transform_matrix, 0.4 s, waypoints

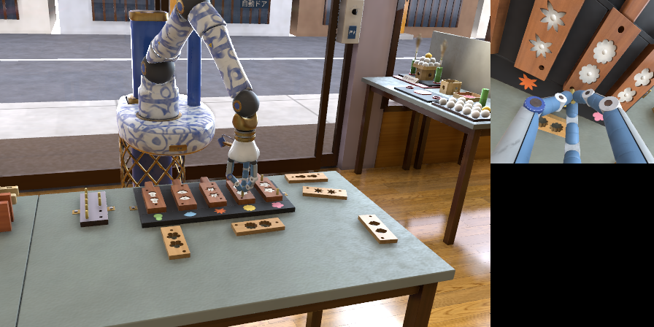R 492 181 70, -1 2 -100, 0 100 2, 2, tips 0 -8 146, 8 5 146, -8 4 146. Base. Camera 1715 -233 664, -88 30 -37, 30 95 5
matrix: -1.000 -0.001 -0.010 0.492 -0.001 1.000 0.018 0.181 0.010 0.018 -1.000 0.070; gripper: 0.002; thumb: 0.000 -0.008 0.146; index: 0.008 0.005 0.146; middle: -0.008 0.004 0.146
base: 0.000 0.000 0.000

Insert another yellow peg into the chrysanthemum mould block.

matrix: -1.000 -0.001 -0.010 0.493 -0.001 1.000 0.030 0.180 0.010 0.030 -0.999 0.062; gripper: 0.003; thumb: 0.000 0.006 0.138; index: -0.010 -0.006 0.133; middle: 0.010 -0.006 0.133
